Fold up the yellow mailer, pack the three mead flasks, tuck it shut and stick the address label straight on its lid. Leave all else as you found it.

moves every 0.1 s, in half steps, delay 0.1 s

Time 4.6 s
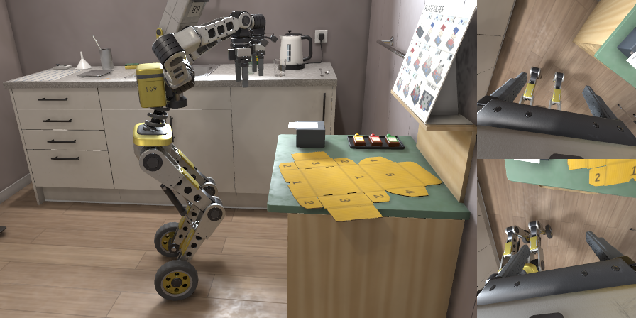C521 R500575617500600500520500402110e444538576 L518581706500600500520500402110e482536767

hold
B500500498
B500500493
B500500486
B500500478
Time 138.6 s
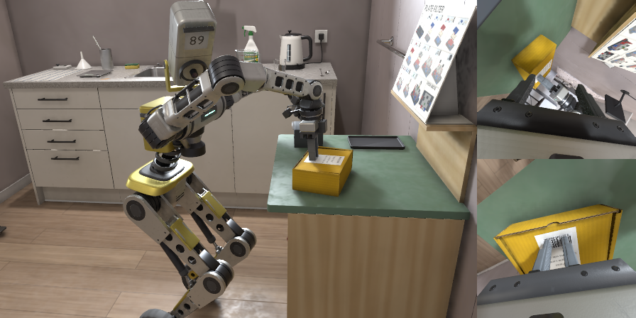C521 R556623550508600497540500592022e491549517 L566602597531530410539409484080e514591710

hold
hold
hold
L498502499
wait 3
R497482495500500500503
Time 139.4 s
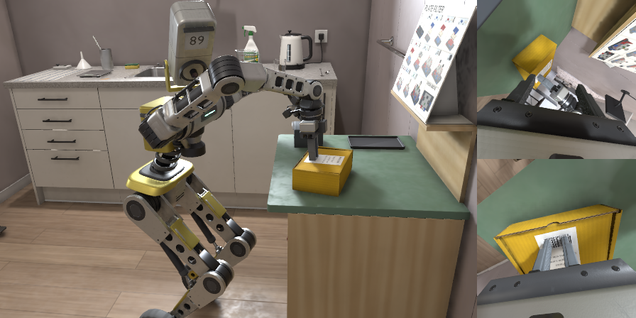C521 R556623550508600497540500592022e491549517 L565602597531530410539409483080e514591710

R493456486500498497516
R480444461502496488500 L498498499
R467450437504494480514
R460454423503492477500
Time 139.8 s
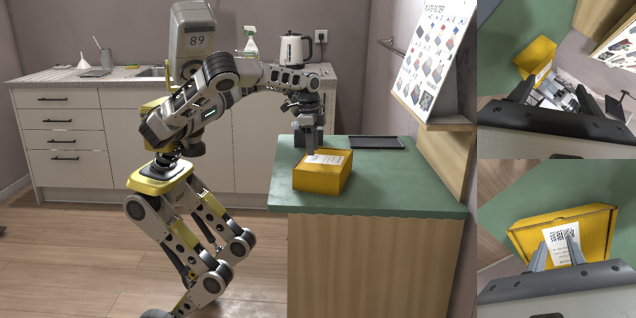C521 R554617548510599497539499592038e485545513 L565602597531530410539410484080e514591710

R458456422503490477514
R460458423505492478500
R460458423505492478514e407522418
R458456422503492477500e405536420
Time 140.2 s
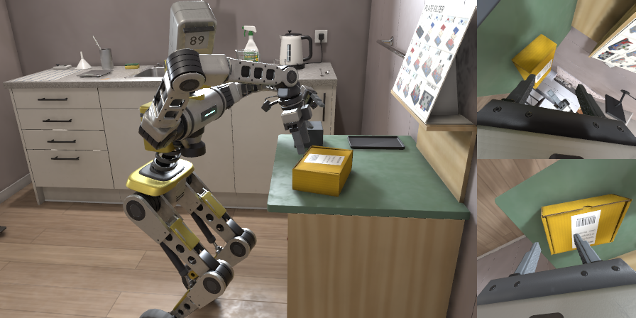C521 R545607531528596501532490594066e464542496 L565602597531530410539409483080e514591710

R461458427502492478500e412546431
R477474455503496487500
hold
hold
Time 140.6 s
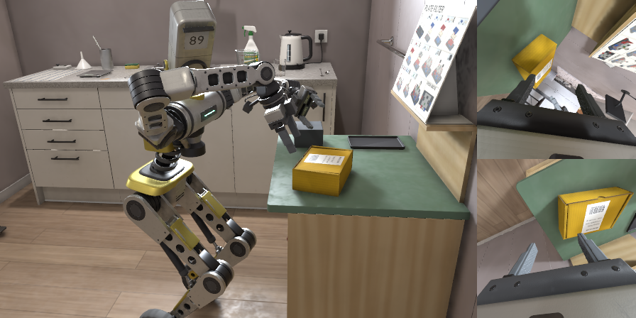C521 R536597516543590505525483595080e446550482 L565602597531530410539409483080e514591710

R500502500499500502500
hold
R500500500
hold
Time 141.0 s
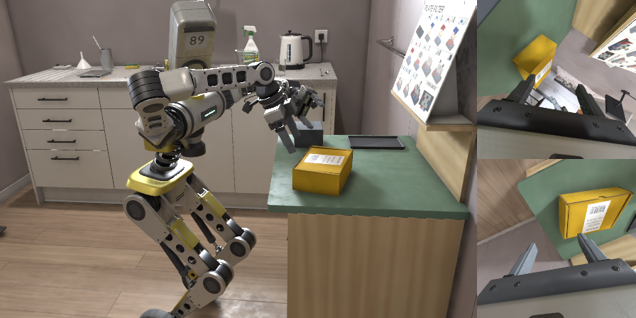C521 R536597515543590505524483595080e446550482 L565602597531530410539409483080e514591710

hold
hold
hold
hold
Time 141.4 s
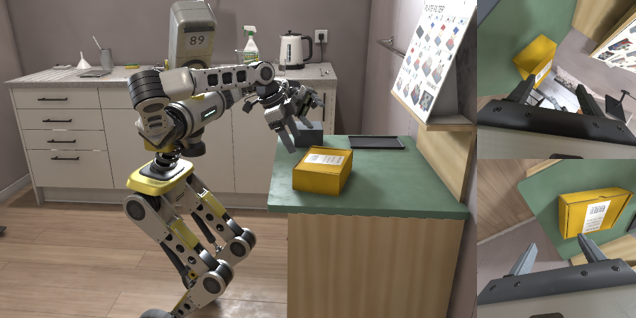C521 R536597515543590505525483595080e446550482 L565602597531530410539409483080e514591710

hold
hold
hold
hold
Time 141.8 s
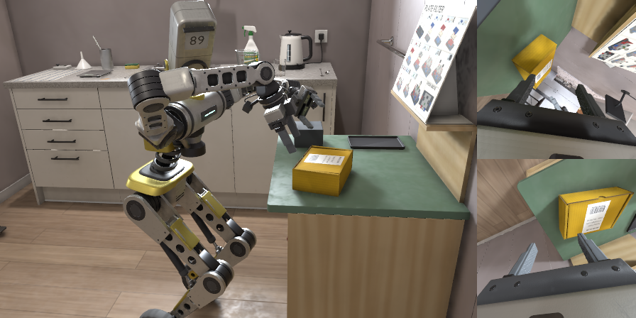C521 R536597515543590505525483595080e446550482 L565602597531530410539409483080e514591710

done
